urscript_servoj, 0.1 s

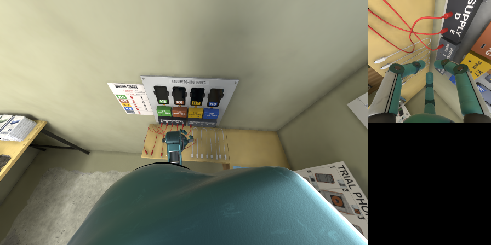R joints 25 -4 122 -3 -109 42, 381 -219 155, 34 -67 -66, 20 -63 75, 23, tips 0 -20 152, 17 10 153, -18 10 153. Torso joints 774. Base. Head -30 57. Camera 91 -34 855, 47 -27 -84, -49 -87 0
servoj([0.4330, -0.0641, 2.1347, -0.0445, -1.9024, 0.7248])
rq_move(215)
set_thumb([0.000, -0.020, 0.152])
set_index([0.017, 0.010, 0.153])
set_middle([-0.018, 0.010, 0.153])
set_torso([0.774])
set_base([0.000, 0.000, 0.0000])
set_head([-0.5160, 1.0005])

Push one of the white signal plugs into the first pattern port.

servoj([0.5526, -0.0716, 2.1735, 0.1364, -1.9012, 0.9604])
set_thumb([0.000, -0.019, 0.152])
set_index([0.018, 0.010, 0.153])
set_base([0.000, 0.000, -0.0003])
